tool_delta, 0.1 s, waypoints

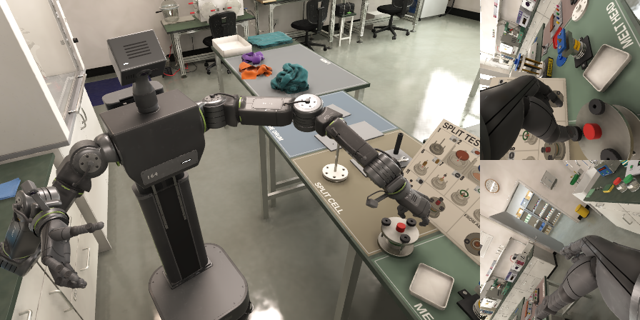R -312 443 347, 98 -5 -18, -16 27 -95, 81, tips 13 -10 103, 18 89 104, 3 90 105, -11 90 102, -24 88 86. L 433 708 604, 24 94 26, -77 1 64, 23, tips 12 -15 105, 13 -63 105, 6 -37 63, -8 -34 56, -18 -33 50. Base. Camera 852, -5 60 80, 100 8 0

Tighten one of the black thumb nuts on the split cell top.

R500500500 L471504526502447504501t500500500i500500500m500500499r500500500l500500500 B500500500
